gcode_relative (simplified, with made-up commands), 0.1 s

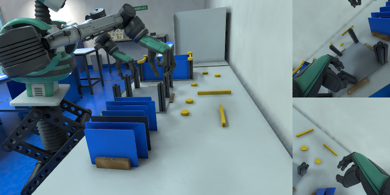R 493 -310 1006, 1 1 -100, 94 -33 1, 18, tips 15 30 124, 24 63 126, 6 64 125, -10 40 66, -22 39 60. L 383 22 925, 1 -1 -100, -91 42 -1, 36, tips 15 -21 125, 23 -72 125, 6 -73 126, -10 -40 64, -22 -39 58. Base. Camera 344 -993 1184, 11 93 -35, 98 -16 -10

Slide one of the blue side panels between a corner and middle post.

T1 G91 G1 X-15.0 Y-13.9 Z-3.7 A0.1 B0.0 C-7.4 S18.4
T2 G91 G1 X1.8 Y4.6 Z22.9 A0.2 B-0.4 C-0.5 S36.2
T2 M100 (ring) 0.1 0.4 1.0
